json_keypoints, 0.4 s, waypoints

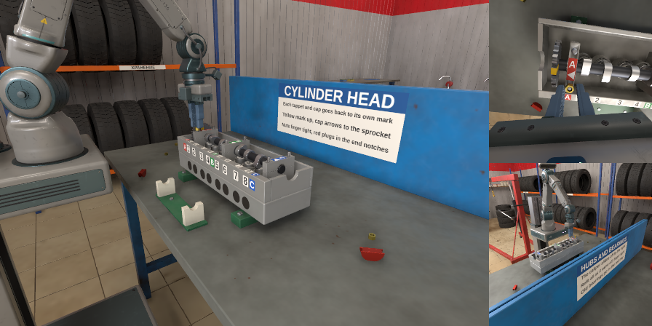R 451 -46 975, 0 0 -100, 21 -98 1, 19. Base. Camera 78 -841 1156, 54 77 -34, 82 -57 -1
{"arm": {"points": [450.7, -45.7, 1095.2, 447.1, -27.2, 975.1, 455.3, -65.3, 975.4]}, "base": [0.0, 0.0, 0.000]}

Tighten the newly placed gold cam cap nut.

{"arm": {"points": [450.4, -45.7, 1094.5, 433.0, -38.9, 974.3, 469.0, -53.9, 974.6]}, "base": [-0.1, 0.0, 0.000]}
